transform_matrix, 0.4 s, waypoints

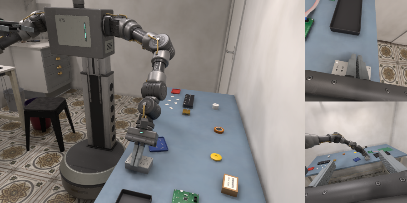R 435 -71 439, 16 98 -7, 98 -15 11, 110. L 691 555 44, 70 -6 -71, -8 -100 0, 3. Camera 1260 738 549, -89 -20 -40, -24 97 4
right matrix: -0.094 0.983 0.158 0.435 0.086 -0.150 0.985 -0.071 0.992 0.106 -0.070 0.439; gripper: 0.110
left matrix: 0.705 -0.083 0.704 0.691 -0.061 -0.997 -0.057 0.555 0.707 -0.003 -0.708 0.044; gripper: 0.003

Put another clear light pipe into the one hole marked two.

right matrix: -0.094 0.983 0.158 0.435 0.085 -0.150 0.985 -0.072 0.992 0.106 -0.070 0.439
left matrix: 0.706 -0.083 0.704 0.686 -0.061 -0.997 -0.056 0.555 0.706 -0.003 -0.708 0.046; gripper: 0.006
